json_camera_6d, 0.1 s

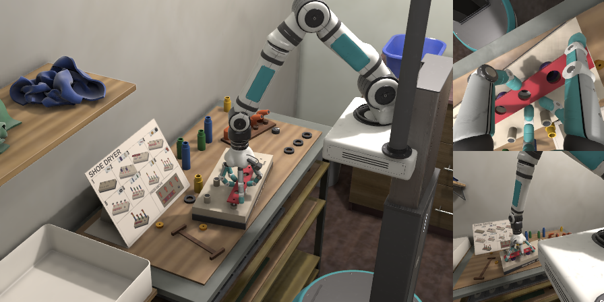R 46 114 2223, 2 87 50, -96 -13 26, 40, tips 0 -31 133, 99 -33 141, 15 22 133, -15 22 133, -96 -33 142. Base. Camera 1370, 0 -85 -53
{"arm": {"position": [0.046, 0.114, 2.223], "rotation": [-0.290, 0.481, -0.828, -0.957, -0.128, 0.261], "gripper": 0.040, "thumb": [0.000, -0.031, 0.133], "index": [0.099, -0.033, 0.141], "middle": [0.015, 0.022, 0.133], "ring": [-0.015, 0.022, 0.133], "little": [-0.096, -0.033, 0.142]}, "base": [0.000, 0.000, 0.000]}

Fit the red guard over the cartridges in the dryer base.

{"arm": {"position": [0.046, 0.118, 2.225], "rotation": [-0.290, 0.481, -0.828, -0.957, -0.128, 0.261], "gripper": 0.026, "thumb": [0.000, -0.027, 0.130], "index": [0.100, -0.032, 0.140], "middle": [0.015, 0.017, 0.131], "ring": [-0.016, 0.016, 0.131], "little": [-0.091, -0.030, 0.145]}, "base": [0.000, 0.000, 0.000]}
